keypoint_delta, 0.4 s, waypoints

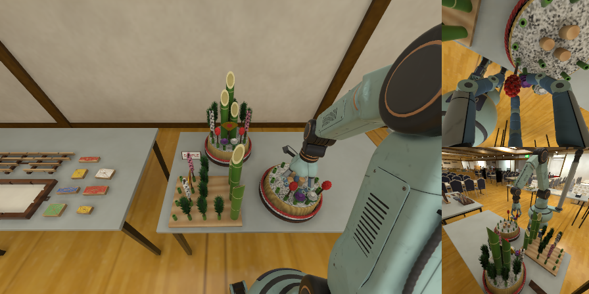R 293 582 338, -1 99 -12, 100 1 0, 44, tips 0 -30 146, 26 15 147, -26 15 147. Base. Camera 817, 0 73 68, 100 0 0

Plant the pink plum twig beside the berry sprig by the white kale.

R497452503495499500504499500t500499500i500500500m499500500
